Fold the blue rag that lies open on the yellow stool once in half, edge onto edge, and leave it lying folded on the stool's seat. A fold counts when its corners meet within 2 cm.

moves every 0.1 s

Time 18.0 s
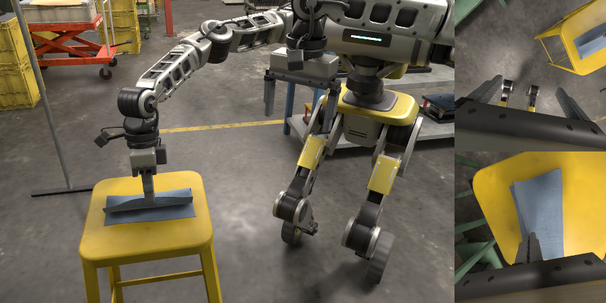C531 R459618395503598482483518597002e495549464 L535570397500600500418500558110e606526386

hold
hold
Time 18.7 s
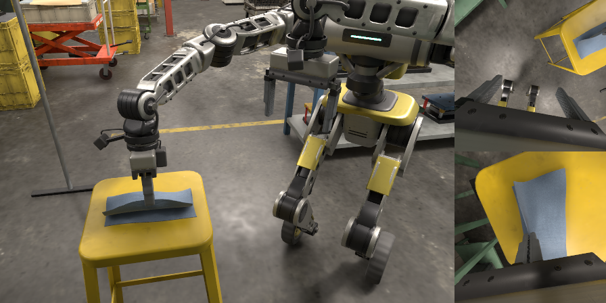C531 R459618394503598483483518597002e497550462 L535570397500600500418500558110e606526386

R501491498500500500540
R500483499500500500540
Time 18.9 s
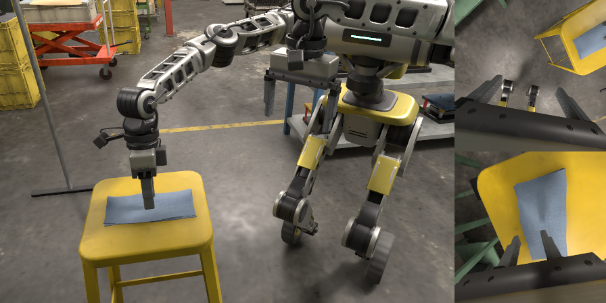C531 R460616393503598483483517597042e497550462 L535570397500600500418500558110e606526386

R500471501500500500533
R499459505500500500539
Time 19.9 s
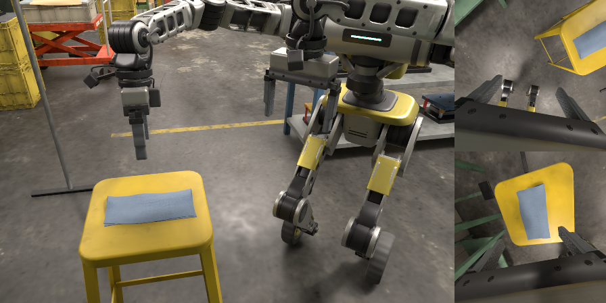C531 R458588402503598483483517597110e489531476 L535571397500600500418500558110e606526386

hold
R500500500
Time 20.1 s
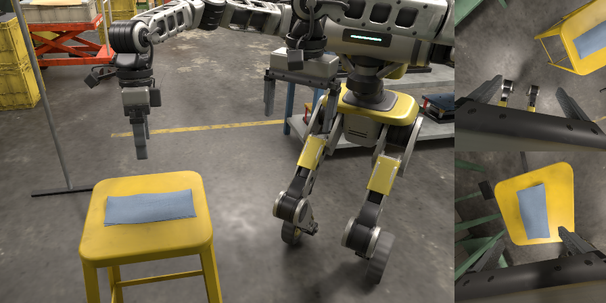C531 R458588402503598483483517597110e489531476 L535570397500600500418500558110e606526386

hold
hold
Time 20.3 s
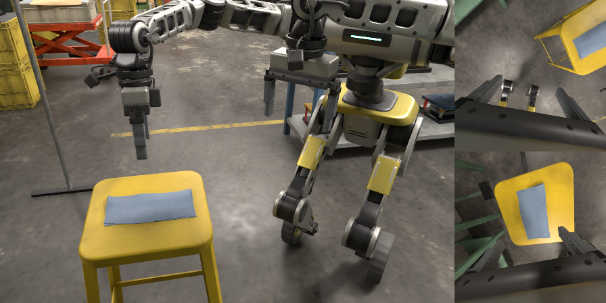C531 R458588402503598483483517597110e489531476 L535570397500600500418500558110e606526386

hold
hold
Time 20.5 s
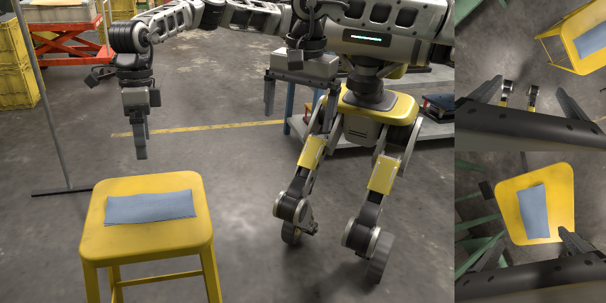C531 R458588402503598483483517597110e489531476 L535570397500600500418500558110e606526386

hold
hold
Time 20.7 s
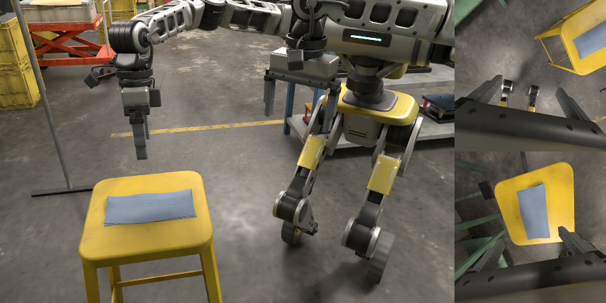C531 R458588402503598483483517597110e489531476 L535570397500600500418500558110e606526386

done
